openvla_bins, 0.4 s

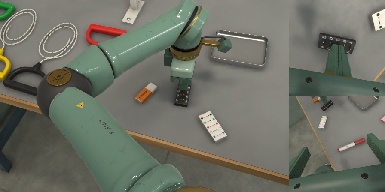R 396 -12 639, -55 5 83, 65 -59 47, 110. L 96 -29 926, 6 58 81, -21 80 -56, 0. Camera 782, -6 -58 -81

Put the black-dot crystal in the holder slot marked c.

128 128 128 128 128 128 255 128 132 134 128 128 128 2
